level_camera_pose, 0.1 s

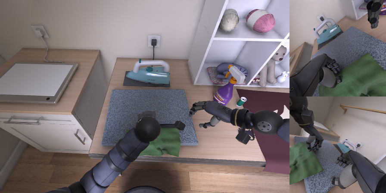R 220 504 297, -37 92 13, -58 -34 74, 43, tips 14 18 124, 21 76 125, 4 76 125, -13 77 122, -27 79 110. L 31 564 286, 5 100 -2, 3 -2 -100, 11, tips 15 -34 123, 21 -59 125, 4 -61 125, -13 -58 122, -27 -75 110. Base. Head 0 50. Camera 1368, 0 77 64, 100 0 0
R555626324463592513442466574043t500500500i500500500m500500500r500500500l500500500 L508641322505600498503498400011t500500500i500500500m500500500r500500500l500500500 B500500500 E500500

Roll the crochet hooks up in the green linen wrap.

Ri500499500l500499500 Lt499502500i500497500m500498500r500497500l500503499 E500499
